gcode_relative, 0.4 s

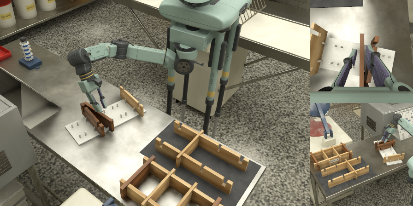R 746 -165 985, 8 45 -89, 99 -17 0, 25. Base. Camera 1515 583 1921, -65 -39 -66, -52 85 1

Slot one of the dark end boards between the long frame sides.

G91 G1 X0.0 Y0.6 Z-42.4
